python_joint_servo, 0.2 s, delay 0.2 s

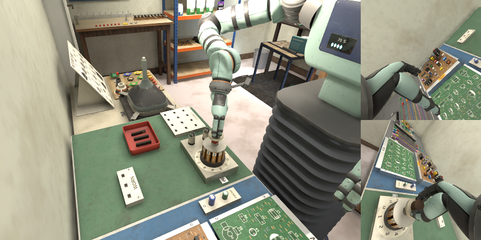R joints 48 58 -65 123 62 -60 47, 388 -108 152, 0 0 -100, 65 76 0, 24, tips 12 20 104, 20 56 105, 5 57 106. L joints 54 83 -44 139 88 -95 100, 397 244 317, 0 0 -100, -100 0 0, 81, tips 13 10 103, 18 -89 104, 3 -90 105. Torso joints 329. Base. Camera 715 301 562, -36 -72 -59, -90 43 2
right.servo_j([0.839, 1.015, -1.136, 2.154, 1.088, -1.049, 0.814])
right.gripper.move(0.024)
right.move_thumb(0.012, 0.020, 0.104)
right.move_index(0.020, 0.056, 0.105)
right.move_middle(0.005, 0.057, 0.106)
left.servo_j([0.941, 1.448, -0.761, 2.432, 1.532, -1.652, 1.750])
left.gripper.move(0.081)
left.move_thumb(0.013, 0.010, 0.103)
left.move_index(0.018, -0.089, 0.104)
left.move_middle(0.003, -0.090, 0.105)
torso.move(0.329)
base.move(0.000, 0.000, 0.000)

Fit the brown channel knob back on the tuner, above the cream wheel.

right.servo_j([0.848, 1.021, -1.134, 2.161, 1.100, -1.056, 0.819])
right.gripper.move(0.031)
right.move_thumb(0.012, 0.016, 0.104)
right.move_index(0.020, 0.059, 0.105)
right.move_middle(0.006, 0.061, 0.106)
left.servo_j([0.941, 1.447, -0.761, 2.431, 1.531, -1.652, 1.749])
